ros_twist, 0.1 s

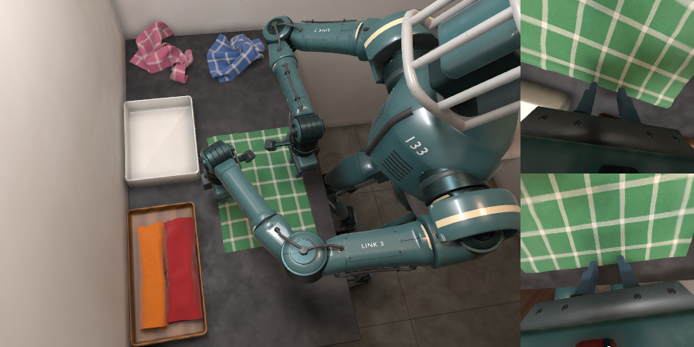R 276 -86 45, 0 1 -100, 14 -99 -1, 36. L 492 -40 42, -2 1 -100, -15 99 1, 36. Camera 511 372 1063, -12 -40 -91, -99 15 6

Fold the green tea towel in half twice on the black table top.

right_twist: {linear: {x: -0.029, y: 0.044, z: -0.021}, angular: {x: -0.01, y: -0.04, z: -0.23}}
right_gripper: {position: 0.036}
left_twist: {linear: {x: -0.002, y: -0.030, z: -0.019}, angular: {x: -0.01, y: -0.03, z: -0.26}}
left_gripper: {position: 0.036}
